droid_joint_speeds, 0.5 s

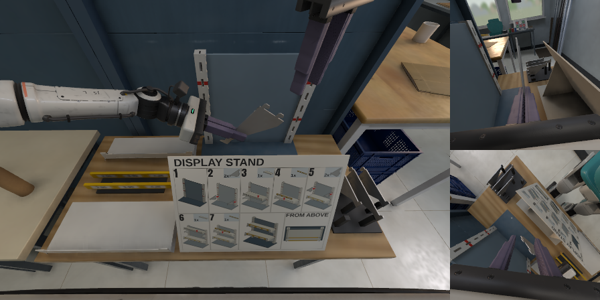R joints 126 31 -104 86 -60 98 15, 469 -161 405, 1 0 -100, -62 79 -1, 46. L joints 92 32 -116 85 -4 35 -99, 503 -47 220, -1 -91 -42, -100 2 -1, 3. Torso joints 389. Base. Head 0 51. Camera 146 0 592, 63 0 -78, 0 -100 0

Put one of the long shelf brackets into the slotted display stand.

[-0.08, 0.27, 0.08, 0.23, -0.11, 0.03, -0.71, 0.78, 0.62, -0.32, -0.62, 0.14, -0.14, -0.19, 0.61, 1.00, -0.001, 0.000, 0.000, 0.000, 0.00, 0.00]
